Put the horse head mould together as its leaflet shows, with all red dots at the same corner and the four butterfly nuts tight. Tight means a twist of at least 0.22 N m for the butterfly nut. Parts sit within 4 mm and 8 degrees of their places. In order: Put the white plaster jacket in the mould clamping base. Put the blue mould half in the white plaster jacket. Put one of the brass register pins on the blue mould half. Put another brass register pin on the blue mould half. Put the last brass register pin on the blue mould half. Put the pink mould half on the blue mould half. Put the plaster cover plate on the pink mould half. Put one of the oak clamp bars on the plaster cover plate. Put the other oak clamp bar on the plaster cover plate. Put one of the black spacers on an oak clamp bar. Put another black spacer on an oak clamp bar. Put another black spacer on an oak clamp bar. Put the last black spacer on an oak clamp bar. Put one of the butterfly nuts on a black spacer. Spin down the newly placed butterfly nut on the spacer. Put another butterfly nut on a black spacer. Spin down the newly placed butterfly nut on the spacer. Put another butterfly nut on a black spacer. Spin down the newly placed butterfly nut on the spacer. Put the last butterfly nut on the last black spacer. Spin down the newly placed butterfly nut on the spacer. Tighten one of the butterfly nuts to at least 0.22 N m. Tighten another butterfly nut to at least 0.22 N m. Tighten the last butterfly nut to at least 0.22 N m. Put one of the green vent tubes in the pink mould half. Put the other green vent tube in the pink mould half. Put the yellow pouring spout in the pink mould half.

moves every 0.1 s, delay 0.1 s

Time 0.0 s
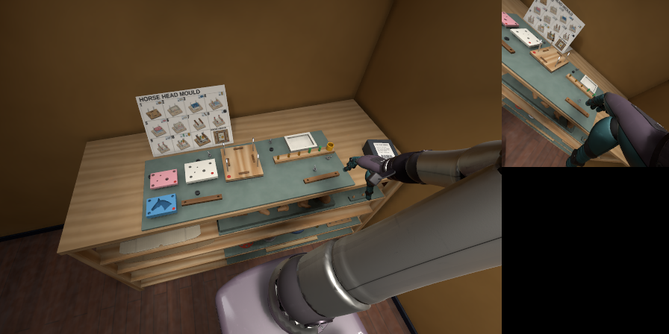C552 R587654354500600500468500595096t515488623i521606624m504606625r487607622l472604602e569539276

hold
B501497499
B504490498
R500500500 B509480497
B513469495
B517459493
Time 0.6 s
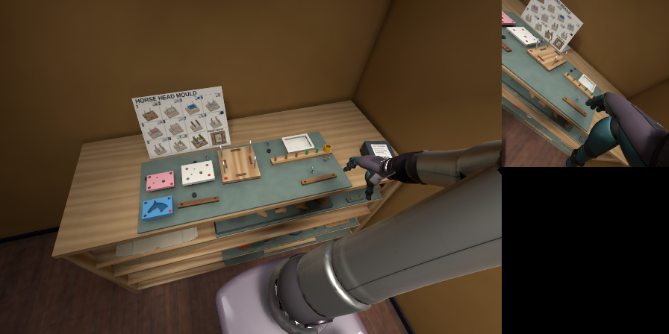C552 R587653355500600500468500595096t515488623i521606624m504606625r487607622l472604602e570539276

B520451491
B522445490
B524441489
B525438489
B526437489
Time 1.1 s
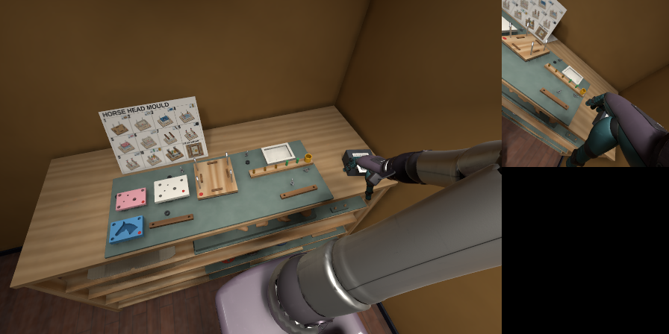C552 R587653355500600500468500595096t515488623i521606624m504606625r487607622l472604602e566539273

B525437489
B525439489
B523443489
B521449490
B518456492
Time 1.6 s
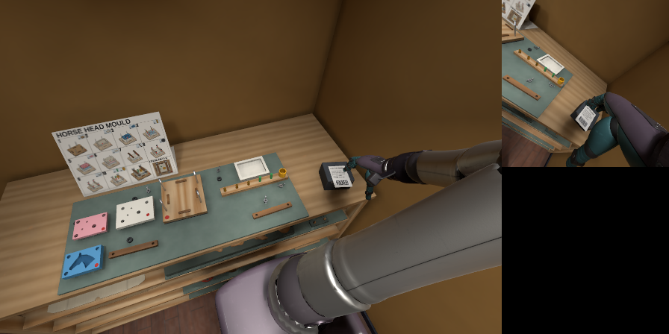C552 R587654354500600500468500595096t515488623i521606624m504606625r487607622l472604602e566539273

B514465494
B510475496
B506485497
hold
hold
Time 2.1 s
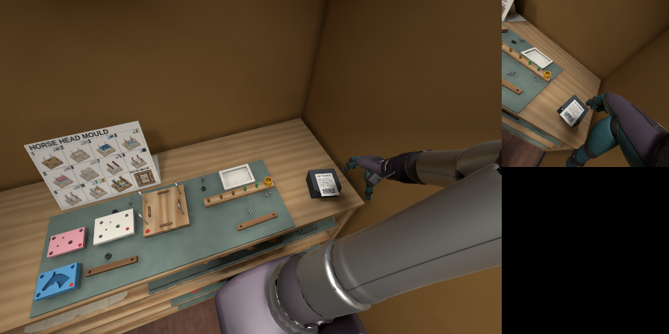C552 R586654354500600500468500595096t515488623i521606624m504606625r487607622l472604602e568539275

hold
hold
hold
hold
hold
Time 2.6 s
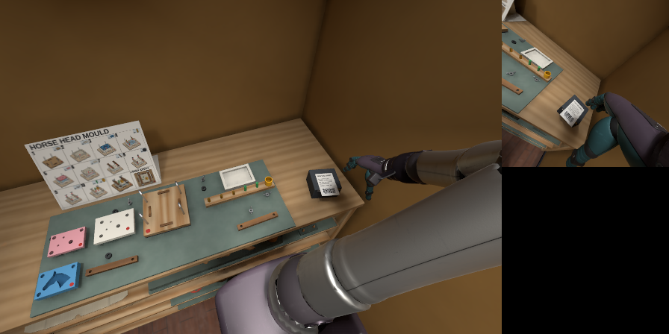C552 R587654354500600500468500595096t515488623i521606624m504606625r487607622l472604602e569539275

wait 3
Re496502499
Re493504499
Re489507498
R500498500e487508498
Re485510497
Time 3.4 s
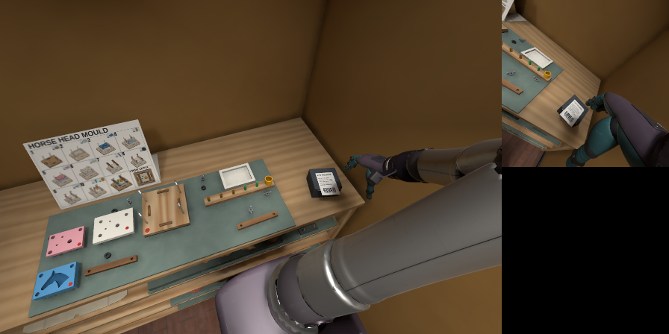C552 R587652354500600500468500595096t515488623i521606624m504606625r487607622l472604602e567538275

Re483512497
R499499499e482514496
Re481516496
Re480517496
Re480519497
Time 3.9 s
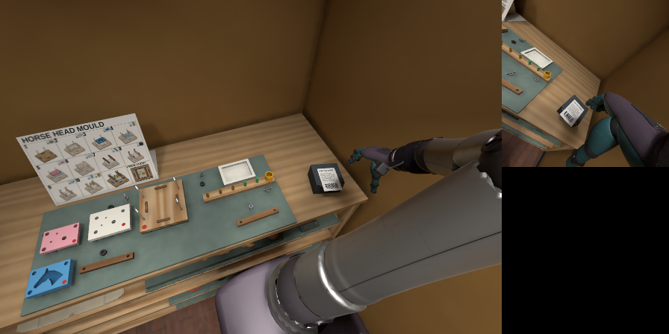C552 R587642354500600500468500595096t515488623i521606624m504606625r487607622l472604602e558536274

Re481520497
Re482520497
Re483520497
Re483521498
Re484522498
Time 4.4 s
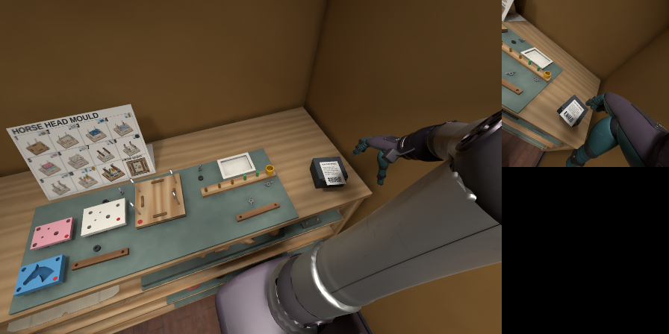C552 R587631354500600500468500595096t515488623i521606624m504606625r487607622l472604602e552532273

Re484523498
Re486523498
R499501499e488520498
Re491517499
Re493513499
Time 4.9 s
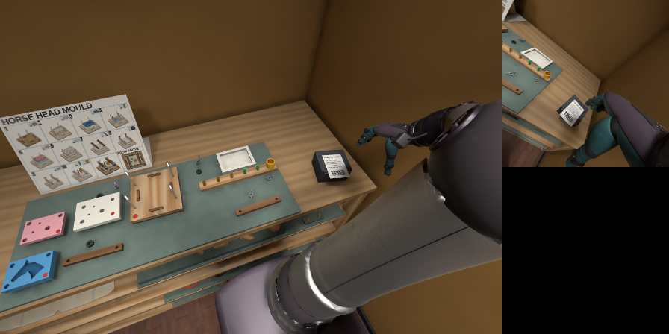C552 R587621354500600500468500595096t515488623i521606624m504606625r487607622l472604602e545530272

Re495511500
hold
R500500500
hold
hold
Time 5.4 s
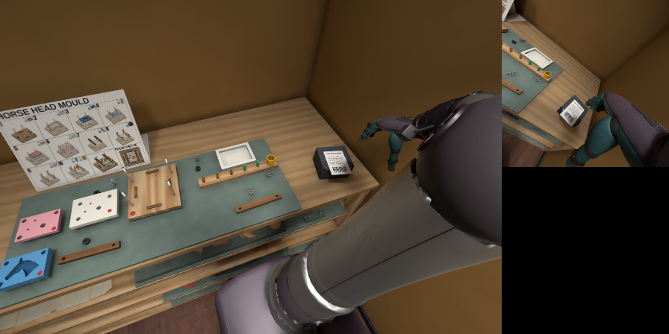C552 R587616354500600500468500595096t515488623i521606624m504606625r487607622l472604602e543530271

Ri500501500
Rt500495498i500507497m500503498r500501499
Rt500487494i500514493m500511494r500507496l500503498
Rt500480488i500521486m500515490r500513492l499509494
Rt500481486i500520484m500520485r500516489l498517486
Rt498487489i500513488r500516488l498518483
Rt500494493m500509492
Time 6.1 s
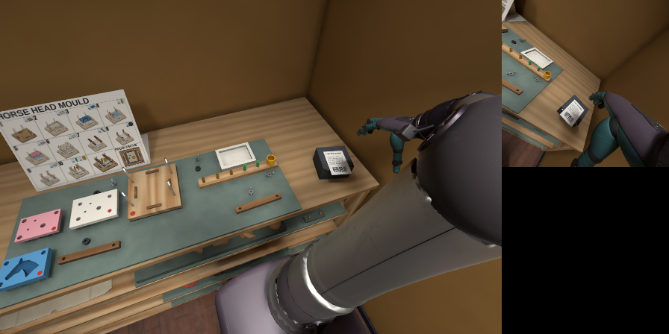C552 R587616354500600500468500595096t515467611i521626611m504624613r487621612l471616593e543530271

Rr500508494
Rl499502497
Rm500501500
R499501501499500500500
R496504504497499501500l500500501
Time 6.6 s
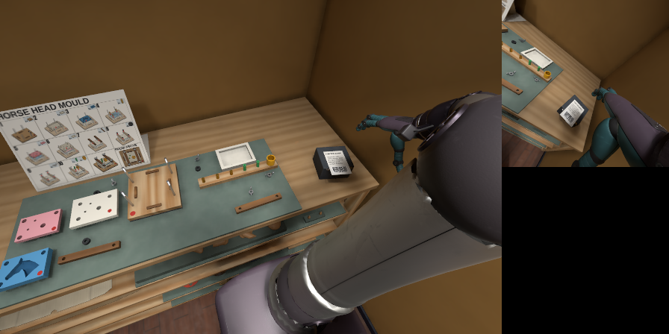C552 R587616354500600500468500595096t515464606i521630607m504630608r487631605l469625583e543530271

R492507509495498501500l500501500
R488511514493497501500l500500501
R484514519491496501500e521507510
R480517524490496500500e526509514
R476520530489495499500e530512519
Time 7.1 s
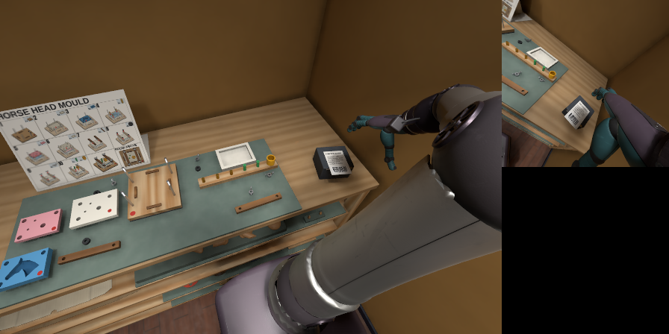C552 R582620359499600491464508593096t515464606i521630607m504631608r487631605l469625584e548531274

R472521536488496497500e532514526
R467523542489496495500e533517533
R462524548491496494500e531520539
R456525554493497493500e528523546
R450525559496498492500e524527552
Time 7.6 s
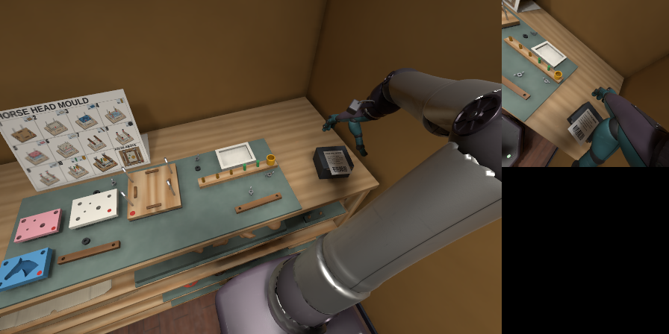C552 R570630375505597474459525588096t515464606i521630607m504631608r487631605l469625584e561537285

R442525563500499492500e518530556
R434524564503500493500e512533559
R425523564506501494500e504535561
R418523562509501496500e496537562
R412522559511502499500e489539560
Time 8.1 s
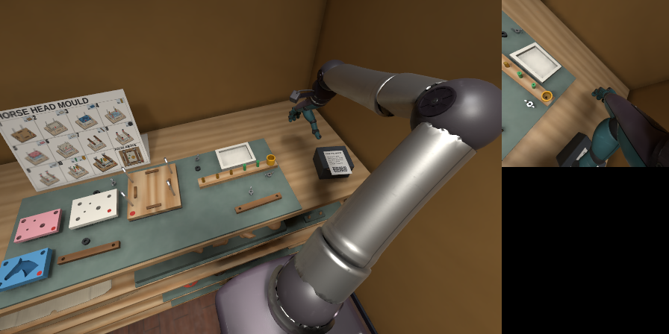C552 R540641405515596476462528588096t515464606i521630607m504631608r487631605l469625584e569553314

R409520553512502501500e483540557
R408518545512503504500e478539552
R410517537512503505500e474537547
R414516530511503507500e472535541
R421514523510503507500e472532535
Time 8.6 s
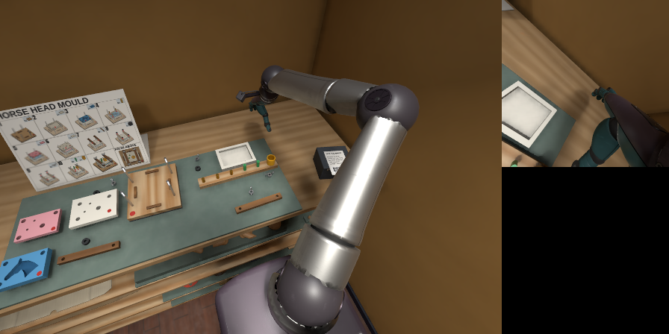C552 R506649423511599489465514592096t515464606i521630607m504631608r487631605l469625584e562567332

R431511517508502507500e474528528
R442509512507502506500e477524522
R455507507505502505500e481519516
R469505504504501504500e486513511
R482502501e492508506
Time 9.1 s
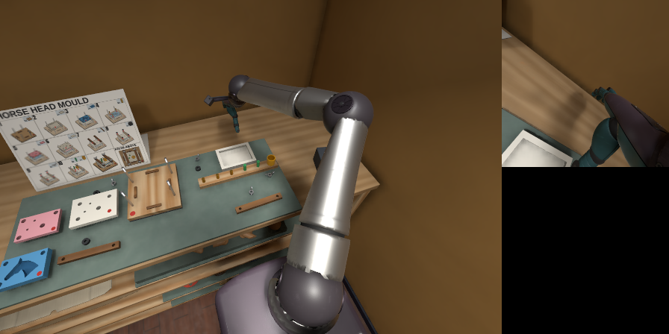C552 R480654430502600498467502594096t515464606i521630607m504631608r487631605l469625584e552578344

R492500500
hold
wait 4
R501499498
hold
hold
